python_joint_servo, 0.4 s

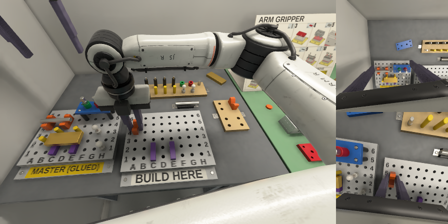R joints 92 6 -87 93 -88 93 -84, 393 46 885, 0 0 -100, -14 -99 0, 24. L joints 125 21 -118 50 123 -101 24, 571 234 1087, 0 0 -100, 0 -100 0, 128. Torso joints 291. Base. Head -12 51. Camera 144 -16 1254, 61 -13 -78, -21 -98 0
right.servo_j([1.603, 0.100, -1.516, 1.628, -1.540, 1.628, -1.471])
right.gripper.move(0.024)
left.servo_j([2.182, 0.373, -2.054, 0.877, 2.148, -1.764, 0.421])
left.gripper.move(0.128)
torso.move(0.291)
base.move(0.000, 0.000, 0.000)
head.move(-0.210, 0.894)

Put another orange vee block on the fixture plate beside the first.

right.servo_j([1.628, 0.098, -1.493, 1.622, -1.513, 1.652, -1.473])
right.gripper.move(0.030)
